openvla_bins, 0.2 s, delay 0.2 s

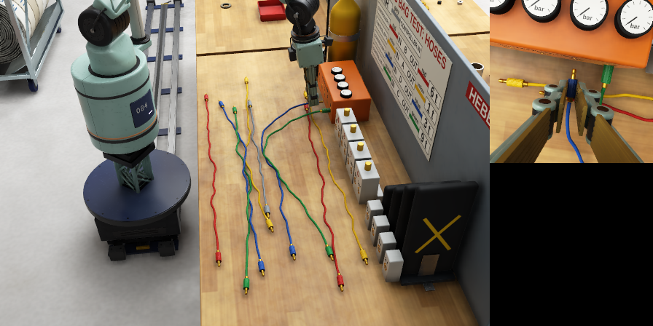R 235 -225 1843, 18 74 65, 11 64 -76, 13. Base. Camera 1895, -4 -76 -65

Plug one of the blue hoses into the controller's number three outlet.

128 128 128 128 129 128 1 128 128 128
